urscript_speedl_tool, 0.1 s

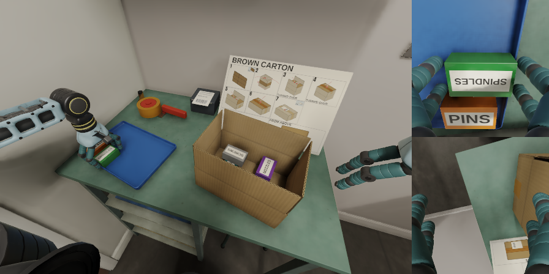R 312 274 133, 0 100 0, -85 0 52, 112, tips 18 -66 131, 19 66 131, -19 66 131, -19 -66 131. L -364 481 385, 0 100 0, -47 0 -88, 81, tips 19 48 131, 19 -49 131, -19 -49 131, -19 48 131. Base. Head 18 46. Camera 513, 0 72 70, 100 0 0

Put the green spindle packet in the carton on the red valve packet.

speedl(in_tool([0.000, 0.000, 0.000, 0.00, 0.00, 0.00]), a=5) # right
rq_move(0) # right
set_thumb([0.000, 0.000, 0.000]) # right
set_index([0.000, 0.000, 0.000]) # right
set_middle([0.000, 0.000, 0.000]) # right
set_ring([0.000, 0.000, 0.000]) # right
speedl(in_tool([0.000, 0.000, 0.000, 0.00, 0.00, 0.00]), a=5) # left
rq_move(91) # left
set_thumb([0.000, -0.030, 0.000]) # left
set_index([0.000, 0.030, 0.000]) # left
set_middle([0.000, 0.029, 0.000]) # left
set_ring([0.000, -0.036, 0.000]) # left
set_base([0.000, 0.000, 0.00])
set_head([0.00, 0.00])
